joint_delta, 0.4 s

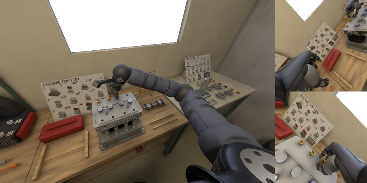R joints 75 30 -63 107 51 -92 55, 563 -72 254, 0 0 -100, 98 19 0, 10, tips 15 29 124, 15 64 125, 7 44 67, -10 40 60, -22 41 55. L joints 102 83 -75 110 98 -78 4, 470 372 350, -1 0 -100, -91 42 1, 43, tips 15 -7 125, 15 -87 126, 6 -43 74, -10 -40 66, -22 -39 60. Torso joints 680. Base. Head -23 39. Camera 130 -32 623, 72 -31 -63, -39 -92 0

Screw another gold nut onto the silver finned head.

R490535517489525538432499t500501500i500500500m499500506r500501503l500500502 L499502499497502502496499t500500500i500500500m500500499r500501499l500500500 B500500501 E501500
